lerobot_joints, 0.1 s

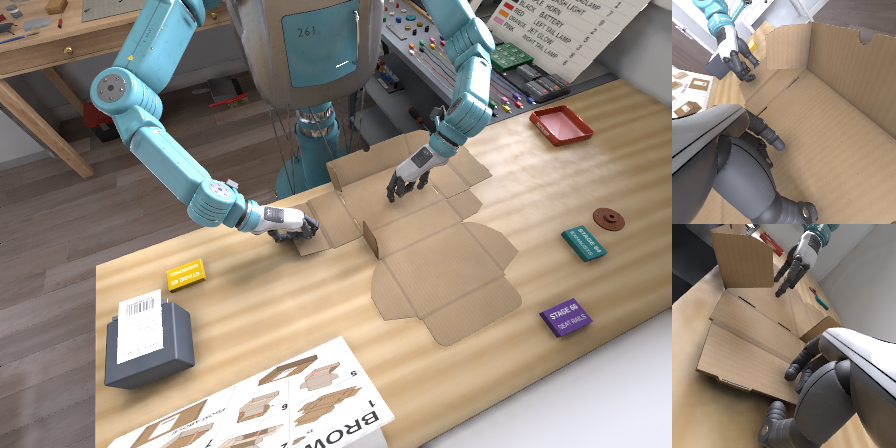R joints 64 51 -71 78 115 -47 -69, 545 -238 744, 6 16 -99, 33 93 17, 17, tips 17 25 106, 17 69 107, 6 44 74. L joints 60 21 -55 76 75 -68 -47, 538 51 756, 1 0 -100, -9 100 0, 46, tips 15 -5 123, 15 -89 124, 6 -44 74. Torso joints 226. Base. Camera 927 -276 1369, -51 18 -84, 39 92 -4
{"right_j1.pos": 63.9, "right_j2.pos": 51.4, "right_j3.pos": -71.1, "right_j4.pos": 77.5, "right_j5.pos": 115.1, "right_j6.pos": -47.1, "right_j7.pos": -68.8, "right_grip.pos": 18, "right_thumb_x.pos": 17.0, "right_thumb_y.pos": 24.6, "right_thumb_z.pos": 106.5, "right_index_x.pos": 17.1, "right_index_y.pos": 69.5, "right_index_z.pos": 107.3, "right_middle_x.pos": 6.1, "right_middle_y.pos": 43.6, "right_middle_z.pos": 74.1, "left_j1.pos": 60.3, "left_j2.pos": 20.8, "left_j3.pos": -55.1, "left_j4.pos": 76.3, "left_j5.pos": 75.2, "left_j6.pos": -68.3, "left_j7.pos": -47.5, "left_grip.pos": 48, "left_thumb_x.pos": 14.6, "left_thumb_y.pos": -5.5, "left_thumb_z.pos": 123.3, "left_index_x.pos": 15.2, "left_index_y.pos": -89.4, "left_index_z.pos": 124.1, "left_middle_x.pos": 6.1, "left_middle_y.pos": -43.7, "left_middle_z.pos": 74.2, "t1.pos": 225.7, "forward.pos": 0.0, "left.pos": 0.0, "turn_left.pos": 0.0}

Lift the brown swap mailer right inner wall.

{"right_j1.pos": 65.8, "right_j2.pos": 50.7, "right_j3.pos": -73.7, "right_j4.pos": 78.6, "right_j5.pos": 114.6, "right_j6.pos": -45.4, "right_j7.pos": -66.5, "right_grip.pos": 18, "right_thumb_x.pos": 17.1, "right_thumb_y.pos": 24.5, "right_thumb_z.pos": 106.0, "right_index_x.pos": 16.9, "right_index_y.pos": 69.2, "right_index_z.pos": 107.6, "right_middle_x.pos": 6.1, "right_middle_y.pos": 43.7, "right_middle_z.pos": 74.9, "left_j1.pos": 59.3, "left_j2.pos": 20.4, "left_j3.pos": -55.3, "left_j4.pos": 74.5, "left_j5.pos": 75.4, "left_j6.pos": -67.3, "left_j7.pos": -49.4, "left_grip.pos": 33, "left_thumb_x.pos": 14.2, "left_thumb_y.pos": -17.0, "left_thumb_z.pos": 123.4, "left_index_x.pos": 15.3, "left_index_y.pos": -85.0, "left_index_z.pos": 124.1, "left_middle_x.pos": 6.1, "left_middle_y.pos": -43.7, "left_middle_z.pos": 74.1, "t1.pos": 225.5, "forward.pos": 0.0, "left.pos": 0.1, "turn_left.pos": 0.0}
